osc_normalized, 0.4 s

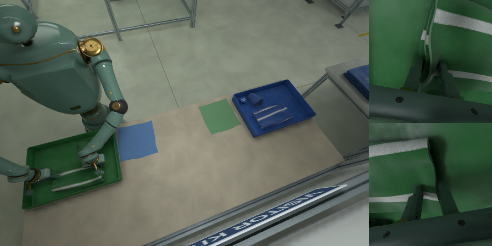R 477 -227 31, 0 17 -99, -3 -99 -17, 28. L 487 21 30, -1 -17 -99, -2 -98 17, 28. Base. Camera 882 405 1094, -42 19 -89, 34 94 4

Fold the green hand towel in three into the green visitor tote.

[0.002, -0.112, 0.016, -0.084, 0.000, -0.003, 0.38, 0.001, 0.118, 0.013, 0.086, 0.003, 0.000, 0.38, 0.000, 0.000, 0.000]
